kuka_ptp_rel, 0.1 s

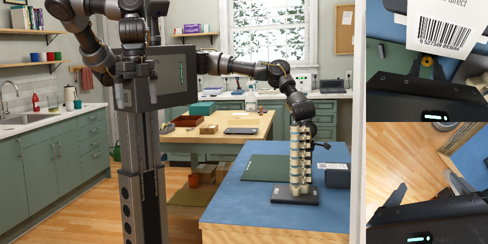R joints -32 138 34 104 -70 36 138, 480 -412 430, 0 0 -100, 0 100 0, 110. L joints 83 27 -128 63 -50 11 -17, 594 339 22, 0 0 -100, 50 -87 0, 27. Torso joints 917. Base. Camera 1450 -1097 577, -74 65 -18, 67 74 -5

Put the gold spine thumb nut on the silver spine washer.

L: PTP_REL {A1 0.37, A2 0.19, A3 0.07, A4 0.46, A5 -0.25, A6 -0.05, A7 0.10}
L: GRIP(0.0)
